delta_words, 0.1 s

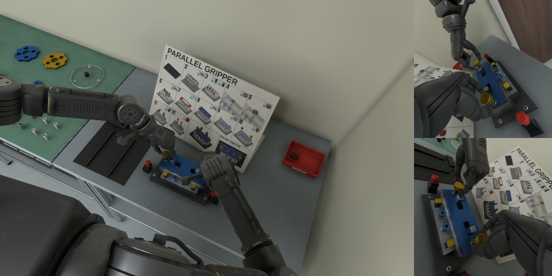R 37 779 376, 2 100 -5, -12 5 99, 16, tips 15 20 104, 13 61 106, 5 38 53, -9 35 47, -18 35 42. L -92 781 440, 1 100 1, -96 1 29, 16, tips 12 -21 104, 14 -62 106, 6 -38 53, -9 -35 47, -18 -35 43. Base. Camera 876, 5 84 54, 100 -6 0

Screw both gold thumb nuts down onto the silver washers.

R right 3 up 2 ccw 29 tipleft 1 open 2t499499500i500500500m500499505r500499503l500498503 L right 1 up 2 near 5 tipnear 1 ccw 28 tipright 2 open 1t500501500i500501500m500500500r500500501l500500500 B500500500
